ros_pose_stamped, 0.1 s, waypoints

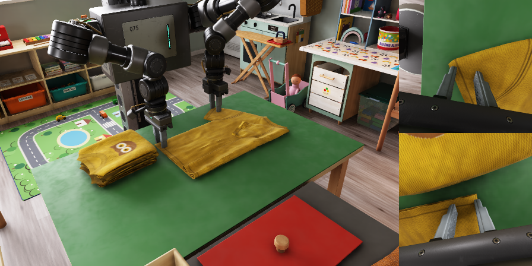R 439 -132 18, 0 0 -100, -100 -8 0, 32. L 330 170 19, 0 0 -100, 100 9 0, 32. Base. Camera 1337 -475 626, -75 41 -52, 51 86 -5
right_pose: {position: {x: 0.4391, y: -0.1320, z: 0.0184}, orientation: {x: -0.735, y: 0.678, z: 0.000, w: 0.001}}
right_gripper: {position: 0.0318}
left_pose: {position: {x: 0.3296, y: 0.1696, z: 0.0187}, orientation: {x: -0.675, y: -0.738, z: 0.000, w: 0.001}}
left_gripper: {position: 0.0319}
base: {forward: 0.0000, left: 0.0000, turn_left: 0.000}

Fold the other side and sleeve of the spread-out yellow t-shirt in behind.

right_pose: {position: {x: 0.4390, y: -0.1316, z: 0.0157}, orientation: {x: -0.735, y: 0.678, z: 0.000, w: 0.001}}
left_pose: {position: {x: 0.3293, y: 0.1705, z: 0.0164}, orientation: {x: -0.678, y: -0.735, z: -0.001, w: -0.003}}
base: {forward: -0.0002, left: 0.0000, turn_left: -0.001}
